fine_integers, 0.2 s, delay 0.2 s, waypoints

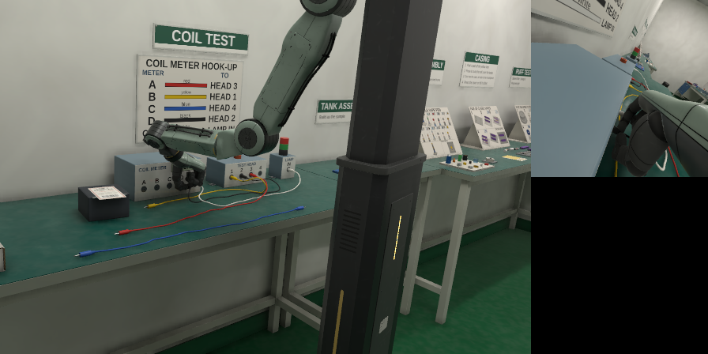R 601 -78 28, 13 -13 -98, -20 -98 10, 0, tips 21 47 127, 26 65 131, 8 54 75, -13 52 68. Base. Camera -566 1073 510, 57 -78 -25, -79 -60 8
60110,-7773,2755,30019,-2877,2216,0,2057,4652,12744,2557,6527,13052,792,5399,7528,-1337,5214,6771,0,0,0

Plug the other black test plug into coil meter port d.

60549,-7690,2955,29967,-2807,2262,0,2428,6199,11884,2799,4880,12022,791,5359,7599,-1336,5223,6774,-5,0,0
